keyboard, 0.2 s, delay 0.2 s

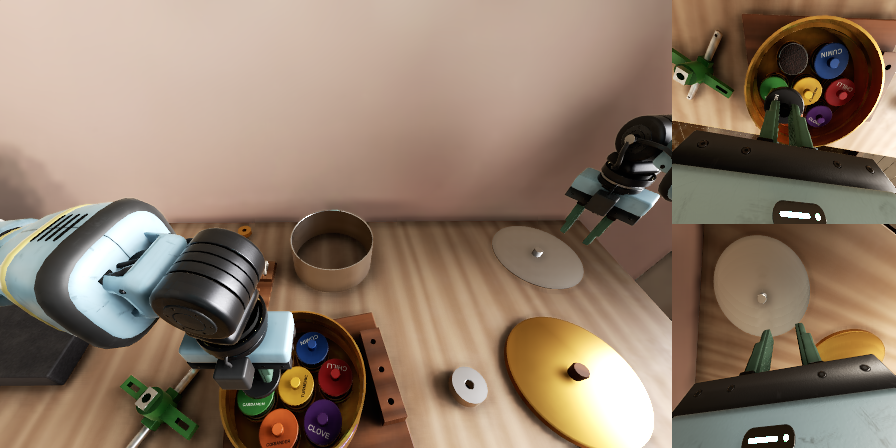R 499 421 413, 0 100 0, 61 0 -79, 32. L -105 412 140, 0 100 0, 100 0 0, 14. Base. Head 0 44. Camera 554, 0 69 72, 100 0 0

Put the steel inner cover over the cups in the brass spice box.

L> x6 B 30 -2 0.0
